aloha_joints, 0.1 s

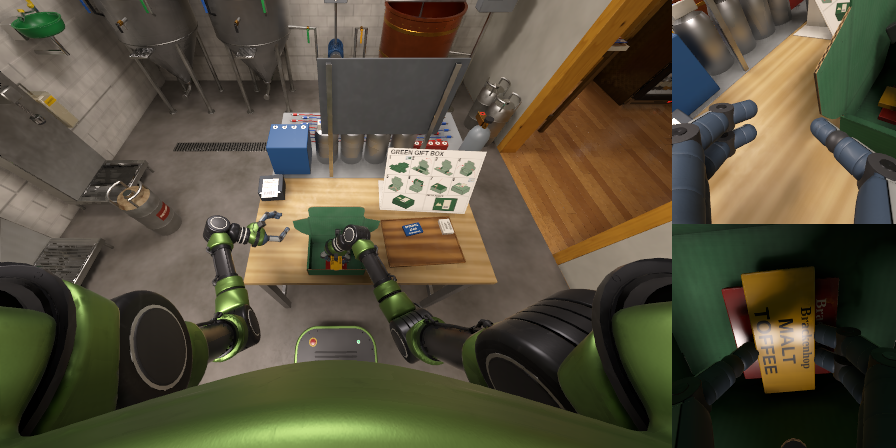R joints -22 3 81 39 -72 103, 448 -2 32, 0 0 -100, 0 -100 0, 44, tips 0 -30 145, 12 32 146, -12 32 147. L joints 25 5 84 55 -110 -14, 548 214 173, 65 -64 -41, -76 -55 -34, 46, tips 0 32 146, 12 -31 147, -12 -31 146. Torso joints 758. Base. Camera 100 1 947, 50 0 -87, -1 -100 0
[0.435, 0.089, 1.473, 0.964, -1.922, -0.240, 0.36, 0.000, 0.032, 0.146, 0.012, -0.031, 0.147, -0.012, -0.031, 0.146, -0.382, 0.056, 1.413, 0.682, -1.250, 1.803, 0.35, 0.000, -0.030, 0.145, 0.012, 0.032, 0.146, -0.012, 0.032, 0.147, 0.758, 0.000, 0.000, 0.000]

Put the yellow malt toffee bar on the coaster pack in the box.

[0.435, 0.089, 1.473, 0.964, -1.922, -0.240, 0.36, 0.000, 0.032, 0.146, 0.012, -0.031, 0.146, -0.012, -0.032, 0.146, -0.380, 0.055, 1.413, 0.683, -1.250, 1.800, 0.24, 0.000, -0.016, 0.142, 0.012, 0.019, 0.144, -0.012, 0.019, 0.144, 0.758, 0.000, 0.000, 0.000]
